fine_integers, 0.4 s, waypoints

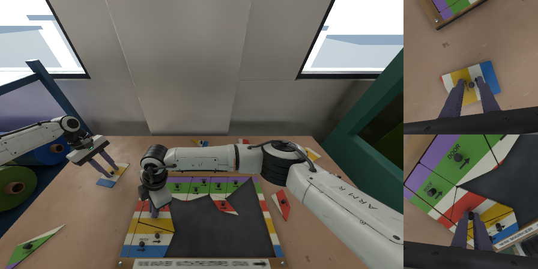R 329 173 32, -17 21 -96, -79 -62 0, 12. L 499 414 24, -10 -24 -97, -92 38 0, 32. Base. Head 0 42. Camera 154 0 564, 74 0 -67, 0 -100 0
32897,17268,3216,-27019,13159,3651,1161,49909,41401,2402,16170,-24281,2191,3152,0,0,0,12,7328

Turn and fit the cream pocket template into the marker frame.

32889,17259,3110,-27020,13153,3660,3160,49913,41403,2338,16187,-24287,2190,0,-10,0,2,8,7331
